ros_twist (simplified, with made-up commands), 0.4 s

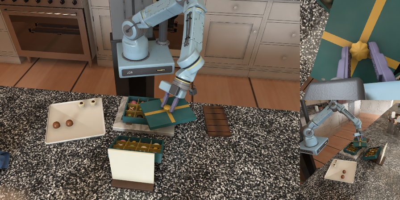R 669 81 104, 37 -41 -83, -75 -66 -1, 31. Base. Camera 1369 -103 761, -75 11 -65, 14 99 0

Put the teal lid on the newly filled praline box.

twist: {linear: {x: -0.094, y: -0.128, z: -0.005}, angular: {x: 0.00, y: 0.00, z: -0.68}}
gripper: {position: 0.001}
cmd_vel: {linear: {x: 0.000, y: 0.000}, angular: {z: 0.000}}
